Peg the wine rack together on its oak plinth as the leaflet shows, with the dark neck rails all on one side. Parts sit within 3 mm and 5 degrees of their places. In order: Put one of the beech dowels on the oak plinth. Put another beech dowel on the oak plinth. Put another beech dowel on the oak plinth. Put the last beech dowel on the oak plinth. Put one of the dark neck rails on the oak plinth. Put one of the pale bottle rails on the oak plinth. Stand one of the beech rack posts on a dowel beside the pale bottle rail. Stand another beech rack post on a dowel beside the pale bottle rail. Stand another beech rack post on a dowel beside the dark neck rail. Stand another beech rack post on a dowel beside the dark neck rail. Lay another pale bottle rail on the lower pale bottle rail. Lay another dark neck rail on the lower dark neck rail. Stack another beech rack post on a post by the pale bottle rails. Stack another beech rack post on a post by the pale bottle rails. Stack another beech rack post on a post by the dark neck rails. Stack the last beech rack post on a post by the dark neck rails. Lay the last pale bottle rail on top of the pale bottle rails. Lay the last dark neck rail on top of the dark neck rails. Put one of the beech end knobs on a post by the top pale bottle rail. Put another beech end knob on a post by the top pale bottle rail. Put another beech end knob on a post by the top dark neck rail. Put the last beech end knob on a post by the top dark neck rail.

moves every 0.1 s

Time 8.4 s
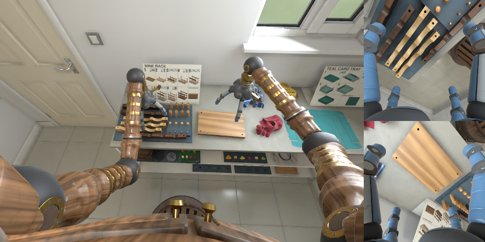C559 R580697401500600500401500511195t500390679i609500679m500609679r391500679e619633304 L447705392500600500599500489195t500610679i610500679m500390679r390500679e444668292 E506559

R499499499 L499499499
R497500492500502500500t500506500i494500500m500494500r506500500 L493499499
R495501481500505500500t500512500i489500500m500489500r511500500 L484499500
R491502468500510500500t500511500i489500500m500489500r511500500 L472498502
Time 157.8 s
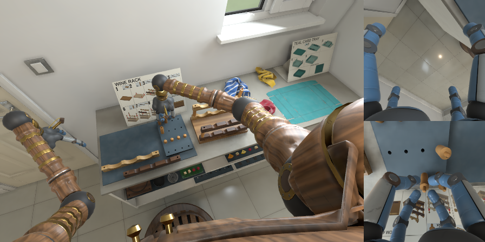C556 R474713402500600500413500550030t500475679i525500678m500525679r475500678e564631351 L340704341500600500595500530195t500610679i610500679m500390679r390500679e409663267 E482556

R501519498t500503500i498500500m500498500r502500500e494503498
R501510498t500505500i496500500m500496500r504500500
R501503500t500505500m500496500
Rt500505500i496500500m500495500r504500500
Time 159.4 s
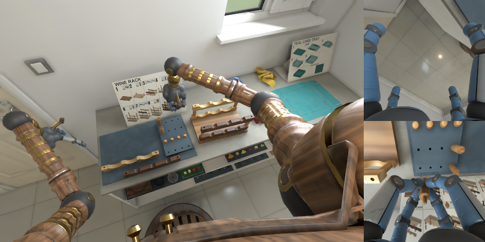C556 R493688405500600501413499550014t500484678i518500677m500518678r483500677e584624352 L340704341500600500595500530195t500610679i610500679m500390679r390500679e409663267 E482556

R549476507e533487496
R548478507e531489494
R546481507e527491493
R536489505e519494494
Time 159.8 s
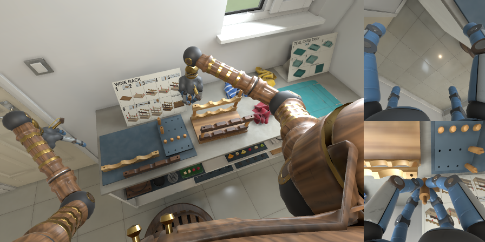C556 R514678409500600501413499550014t500484678i518500677m500518678r483500677e599620349 L340704341500600500595500530195t500610679i610500679m500390679r390500679e408663267 E482556

R524497503t500516490i479501488m500477486r519500488e511497496
R511501501e503499499
R503500500e499498502
hold
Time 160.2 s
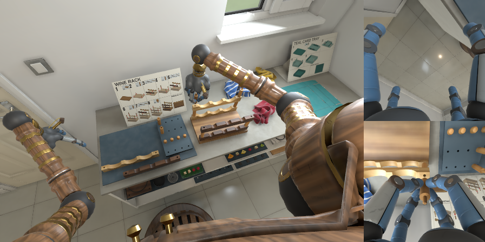C556 R520678410500600500413500550014t500484678i518500677m500518678r483500677e603619347 L340704341500600500595500530195t500610679i610500679m500390679r390500679e408663267 E482556

hold
hold
hold
R501500498
R501503498
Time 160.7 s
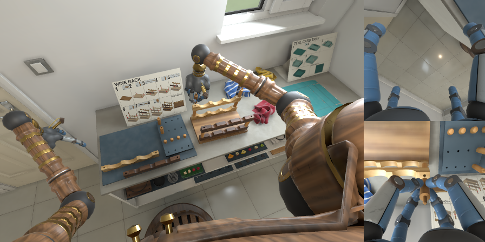C556 R520678410500600500413500550014t500484678i518500677m500518678r483500677e603619347 L340704341500600500595500530195t500610679i610500679m500390679r390500679e408663267 E482556

R500504498
R500504497
R500505497
R500505498
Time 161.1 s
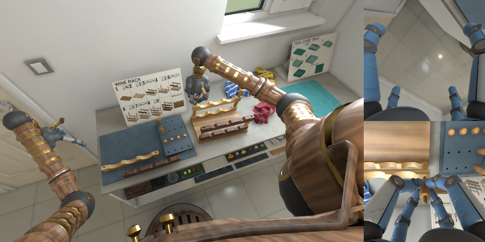C556 R520680409500600500413500550014t500484678i518500677m500518678r483500677e603620346 L340704341500600500595500530195t500610679i610500679m500390679r390500679e408663267 E482556

R501504499
R501504499
R500504499
R500504499
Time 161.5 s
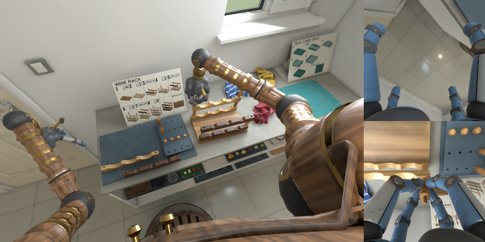C556 R520683409500600500413500550014t500484678i518500677m500518678r483500677e603621345 L340704341500600500595500530195t500610679i610500679m500390679r390500679e408663267 E482556

R500504499
R501504499
R501504499
R500504499
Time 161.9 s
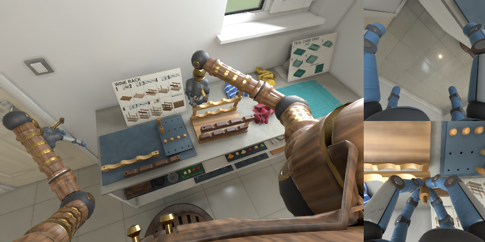C556 R521685409500600500413500550014t500484678i518500677m500518678r483500677e603622345 L340704341500600500595500530195t500610679i610500679m500390679r390500679e408663267 E482556

hold
R500501498
Ri479502487m500476485r519499489
hold
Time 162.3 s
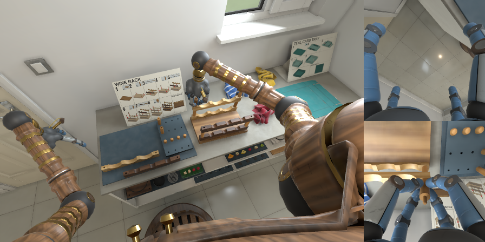C556 R521685410500600501413500550014t500484678i518500677m500518678r483500677e603623345 L340704341500600500595500530195t500610679i610500679m500390679r390500679e408663268 E482556

hold
Rt500509495i488501493m500486492r511499494
R500500499t500501500i499500500m500499500r501500500
Rt500499500i501500500m500501500r499500500
Rt500499500i501500500m500501500r499500500
Rt500498499i502500499m500501499r498500499
Rt500498499i502500499m500502499r498500499
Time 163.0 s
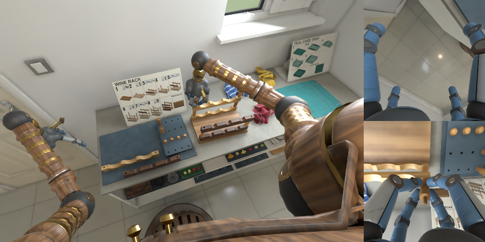C556 R521685409500600500413500550020t500481678i520500677m500520678r481500677e603623345 L340704341500600500595500530195t500610679i610500679m500390679r390500679e408663267 E482556

Rt500494500i505500500m500505500r494500500
R500498498i505500501r495500501
R500491498i503500502m500503501r496500502
R500483499i501500501
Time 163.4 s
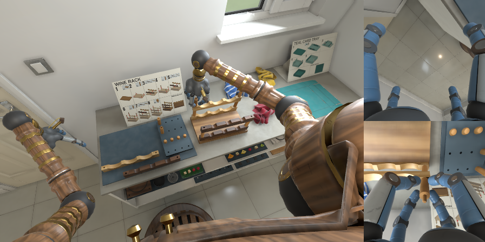C556 R520683409500600501413500550029t500476678i525500679m500525678r475500678e603622345 L340704341500600500595500530195t500610679i610500679m500390679r390500679e408663267 E482556

R500474499
R499468499e499485511
R496467497t500499500e500478514
R491472494e500472516
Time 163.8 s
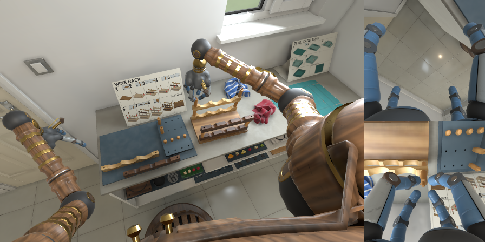C556 R519670409500600501413500550030t500475678i525500679m500525679r475500679e604616348 L340704341500600500595500530195t500610679i610500679m500390679r390500679e408663267 E482556

R483486490e493482514
R475502486e485499509
R469516483e479510506
R465524481e475514504
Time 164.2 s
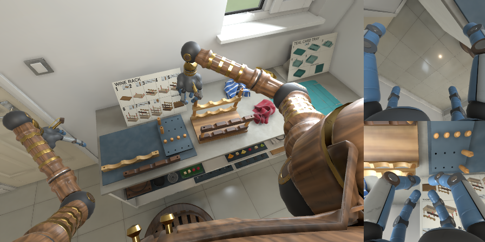C556 R507673403500600500413500550031t500475678i525500679m500525679r475500679e599613352 L340704341500600500595500530195t500610679i610500679m500390679r390500679e408663267 E482556

R464527479e474516503
R464527479
R465527480
R465526480
